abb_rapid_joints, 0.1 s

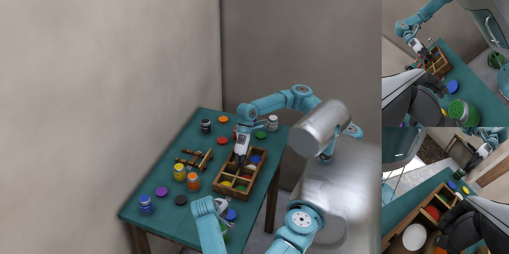R joints 106 38 -84 105 111 -69 -34, 468 -74 912, 1 -8 -100, -16 98 -8, 15, tips 15 32 124, 21 60 125, 5 62 125. L joints 109 88 -79 132 120 -70 -32, 372 266 947, 0 0 -100, -26 97 0, 56, tips 15 -11 124, 21 -83 126, 4 -83 125. Torso joints 176. Base. Camera -55 914 2004, 49 -61 -62, -82 -57 -8
T_ROB_R: MoveAbsJ [106.4,38.2,-84.3,105.4,110.9,-68.6,-34.0], vmax, fine, tool0;
T_ROB_R: g_MoveTo 14.5;
T_ROB_R: Set_thumb [15.0,31.6,124.2];
T_ROB_R: Set_index [21.1,60.2,124.9];
T_ROB_R: Set_middle [4.6,62.2,125.0];
T_ROB_L: MoveAbsJ [109.3,88.4,-78.9,132.0,119.5,-69.6,-31.8], vmax, fine, tool0;
T_ROB_L: g_MoveTo 56.5;
T_ROB_L: Set_thumb [15.5,-11.2,124.5];
T_ROB_L: Set_index [21.0,-82.6,125.6];
T_ROB_L: Set_middle [4.2,-82.8,125.4];
Set_torso [176.3];
Set_base [0.0,0.0,0.0];

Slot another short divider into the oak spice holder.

T_ROB_R: MoveAbsJ [108.7,38.0,-82.9,104.6,111.7,-70.1,-30.4], vmax, fine, tool0;
T_ROB_R: g_MoveTo 17.1;
T_ROB_R: Set_thumb [15.5,31.7,124.1];
T_ROB_R: Set_index [21.1,64.0,126.2];
T_ROB_R: Set_middle [4.7,63.1,125.4];
T_ROB_L: MoveAbsJ [109.4,88.5,-78.8,132.1,119.6,-69.6,-31.8], vmax, fine, tool0;
T_ROB_L: g_MoveTo 56.9;
T_ROB_L: Set_thumb [15.4,-10.8,124.5];
T_ROB_L: Set_middle [4.2,-82.5,125.3];
Set_base [-0.1,0.0,0.0];
